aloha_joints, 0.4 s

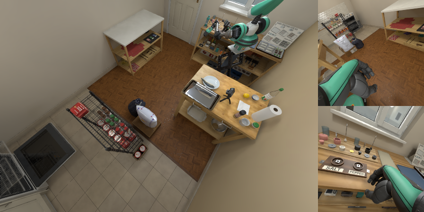R joints 32 17 -34 89 -18 -106 106, 546 -236 928, 28 -7 -96, 15 -98 12, 20, tips 15 30 124, 21 64 126, 4 65 126, -13 64 122, -28 67 109. L joints 54 4 -47 59 2 -111 133, 583 145 926, 25 1 -97, 18 -98 4, 24, tips 15 -27 124, 21 -66 125, 4 -67 125, -13 -67 121, -28 -69 109. Torso joints 346. Base. Camera -888 1731 2077, 39 -19 -90, -41 -91 2
[0.936, 0.064, -0.815, 1.023, 0.030, -1.944, 2.316, 0.25, 0.015, -0.027, 0.124, 0.021, -0.066, 0.125, 0.004, -0.067, 0.125, -0.013, -0.067, 0.121, -0.028, -0.069, 0.109, 0.562, 0.290, -0.596, 1.561, -0.310, -1.859, 1.842, 0.21, 0.015, 0.030, 0.124, 0.021, 0.064, 0.126, 0.004, 0.065, 0.126, -0.013, 0.064, 0.122, -0.028, 0.067, 0.109, 0.346, 0.000, 0.000, 0.000]

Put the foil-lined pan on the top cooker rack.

[0.933, 0.068, -0.815, 1.031, 0.031, -1.946, 2.316, 0.25, 0.015, -0.027, 0.124, 0.021, -0.066, 0.125, 0.004, -0.067, 0.125, -0.013, -0.067, 0.121, -0.028, -0.069, 0.109, 0.561, 0.290, -0.597, 1.564, -0.311, -1.861, 1.842, 0.21, 0.015, 0.030, 0.124, 0.021, 0.064, 0.126, 0.004, 0.065, 0.126, -0.013, 0.064, 0.122, -0.028, 0.067, 0.109, 0.346, -0.030, -0.036, -0.249]
